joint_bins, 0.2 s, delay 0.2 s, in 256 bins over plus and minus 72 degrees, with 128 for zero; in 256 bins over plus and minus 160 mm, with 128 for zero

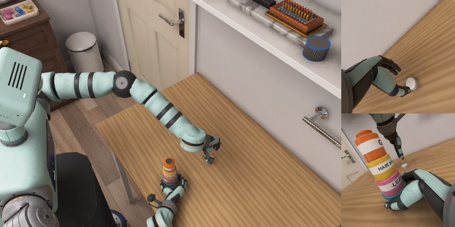R joints 38 52 -60 106 15 -5 115, 461 -43 20, -9 93 -37, 100 9 0, 52, tips 13 8 105, 19 72 105, 4 73 105. L joints 107 12 -113 54 -121 78 -97, 637 2 64, 0 0 -100, -85 -53 0, 44, tips 13 -11 104, 18 -68 105, 3 -68 105. Torso joints 216. Base. Camera 353 -604 1062, 14 64 -76, 96 -27 -4

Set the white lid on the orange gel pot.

128 128 128 128 128 128 128 118 128 128 128 128 128 128 128 128 128 125 126 127 124 127 126 129 108 128 126 128 128 130 128 128 130 128 128 128 128 128
